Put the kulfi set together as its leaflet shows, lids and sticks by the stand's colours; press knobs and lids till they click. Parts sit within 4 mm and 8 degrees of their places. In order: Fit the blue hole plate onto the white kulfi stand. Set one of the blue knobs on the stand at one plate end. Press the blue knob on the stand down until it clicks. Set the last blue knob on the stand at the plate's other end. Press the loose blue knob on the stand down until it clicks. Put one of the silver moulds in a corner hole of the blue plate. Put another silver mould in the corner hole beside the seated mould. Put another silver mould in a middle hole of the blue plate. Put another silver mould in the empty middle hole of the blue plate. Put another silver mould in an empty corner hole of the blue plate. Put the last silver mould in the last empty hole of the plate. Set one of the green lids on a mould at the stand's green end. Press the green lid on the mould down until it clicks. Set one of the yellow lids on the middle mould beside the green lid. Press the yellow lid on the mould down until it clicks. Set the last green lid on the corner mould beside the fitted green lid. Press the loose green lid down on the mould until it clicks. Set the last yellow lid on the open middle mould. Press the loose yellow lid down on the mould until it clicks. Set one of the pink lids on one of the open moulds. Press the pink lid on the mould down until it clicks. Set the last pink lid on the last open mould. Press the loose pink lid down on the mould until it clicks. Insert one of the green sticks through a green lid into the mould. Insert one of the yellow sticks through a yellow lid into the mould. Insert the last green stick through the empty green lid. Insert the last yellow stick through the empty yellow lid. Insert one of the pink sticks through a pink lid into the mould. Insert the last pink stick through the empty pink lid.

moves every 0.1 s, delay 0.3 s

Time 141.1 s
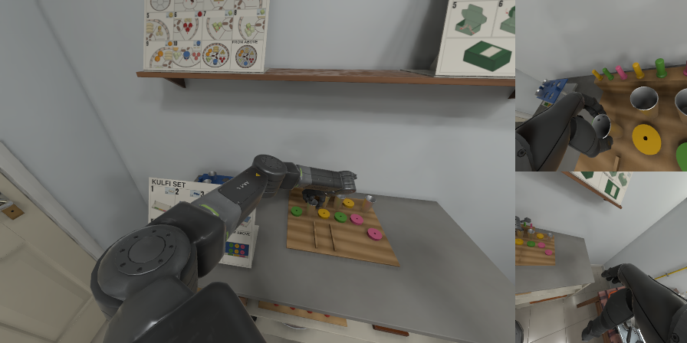C536 R607520243499600500576500565096t515488623i521606624m504606625r487607622l472604602e613523173 L562645392500600500558500418037t515480624i524428625m506428625r490460560l479460554e505573347 E550535

Lt500493499i499502500r499498499
Lm500503499r499499500
L498492500t499494499l500500501
L496480501r500500501
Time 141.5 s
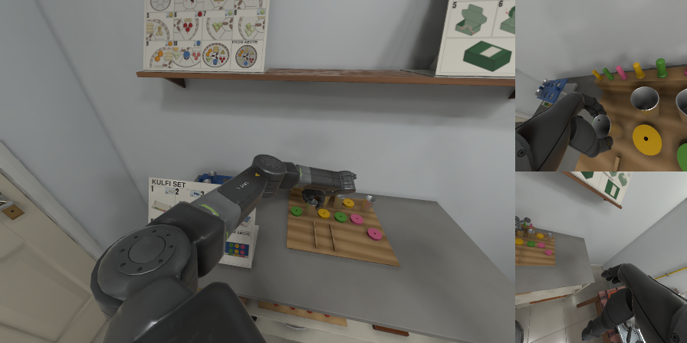C536 R607520243499600500576500565096t515488623i521606624m504606625r487607622l472604602e613523173 L562645392500600500558500418038t515481624i524428625m506428625r490459558l479459552e504573347 E550535

L487471505r500500501e483481510
L472469511t500493499e472479516
L459473518i500503499e460481517
L451479521m500504499e454487516
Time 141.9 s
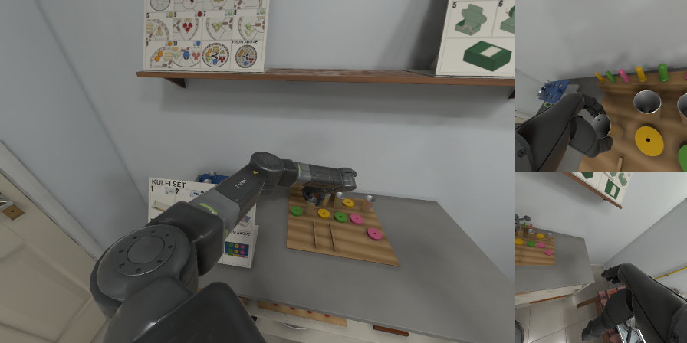C536 R607520243499600500576500565096t515488623i521606624m504606625r487607622l472604602e612523173 L561640393500600500558500418038t515481624i523428626m506428625r490458558l478459553e503571348 E550535

L449480523e453487513
L448485522t501491499i500504500m500505499r500499499l501500499e454491509
L449482523r500499498e454489506
L449483522
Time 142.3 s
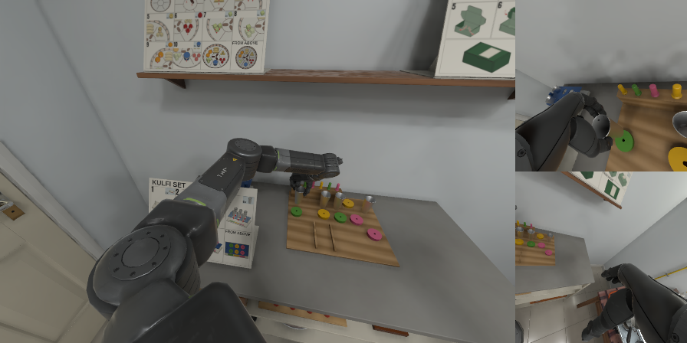C536 R607520243499600500576500565096t515488623i521606624m504606625r487607622l472604602e613523173 L545631400500600500558500418038t515481624i524428625m506428625r490458559l478459553e488564355 E550535

L449484522t500492499
L449483522t500494499i499503499m500504499
L449483522t500495499i499502499m500503499r500500501l500500501
L450483521t500496499r500501502
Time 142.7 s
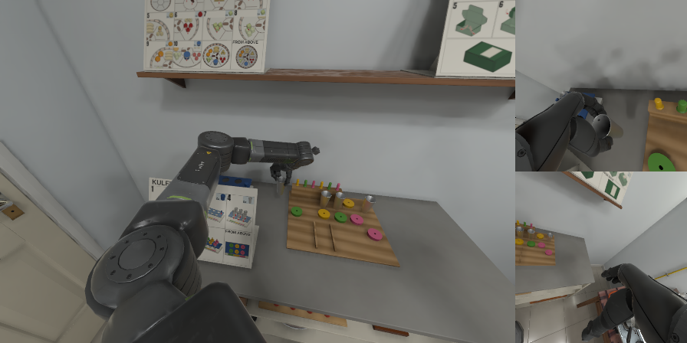C536 R607520243499600500576500565096t515488623i521606624m504606625r487607622l472604602e613524173 L524624409500600500558500418038t515480624i524428626m506428626r490457557l479459552e469560357 E550535

L450483521t500495499r500501502l500501502
L449483522500499500500t501491499i500503500m500504499
L449483522t501488499i500505500m500505499r500500499l500500499e471493491
L449483522t501488498r500499498
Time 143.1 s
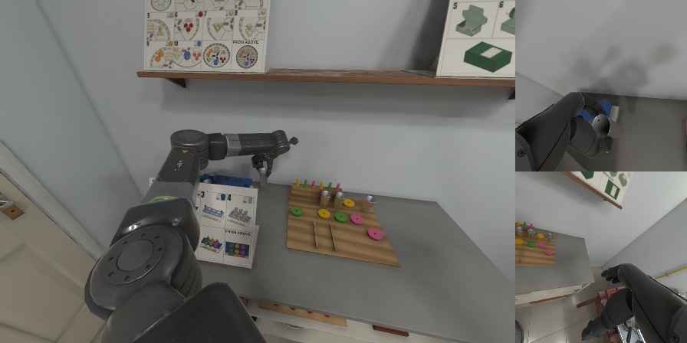C536 R608520243500600500576500565096t515488623i521606624m504606625r487607622l472604602e613523173 L504618418500600500558500418038t515481624i524428625m506428625r490458558l478459553e453558356 E550535

L450482521t500490498i499505499r500499498
L450483521t500493499i499504499m500505499r500499498l500499499
L450486521t500495499i499503499m500504499r500500499
L449493521t500496499i500502499m500503499r500500501l501500501
